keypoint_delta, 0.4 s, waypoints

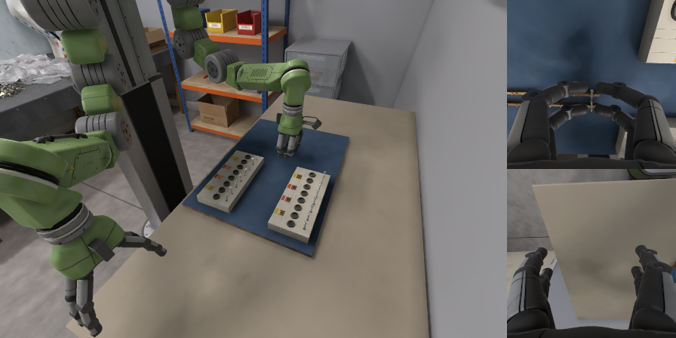R -248 425 185, 16 98 -8, 45 0 90, 126, tips 18 -74 147, 18 74 147, -18 74 147, -18 -74 147. L 107 484 644, 0 100 0, -43 0 -90, 8, tips 18 12 130, 18 -12 130, -18 -12 131, -18 12 131. Base. Camera 516, -2 66 75, 100 3 0

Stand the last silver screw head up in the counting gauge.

R500500500 L500517500497500495501500503t500499500i500501500m500500500r500500500 B500500500
